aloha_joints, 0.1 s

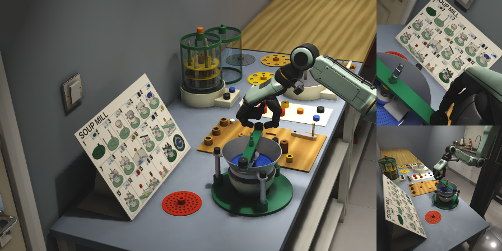R joints 4 2 115 14 -81 -21, 565 36 166, 2 1 -100, 94 33 3, 15, tips 23 32 129, 23 81 131, 8 52 89, -13 49 79. Torso joints 826. Base. Camera -66 1457 1059, 46 -74 -49, -87 -50 -6
[0.068, 0.028, 2.005, 0.251, -1.408, -0.368, 0.13, 0.023, 0.032, 0.129, 0.023, 0.081, 0.131, 0.008, 0.052, 0.089, -0.013, 0.049, 0.079, 0.826, 0.000, 0.000, 0.000]

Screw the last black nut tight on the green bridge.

[0.138, 0.085, 1.934, 0.445, -1.499, -0.658, 0.13, 0.023, 0.032, 0.129, 0.023, 0.081, 0.131, 0.008, 0.053, 0.089, -0.013, 0.049, 0.080, 0.826, 0.000, 0.000, 0.000]
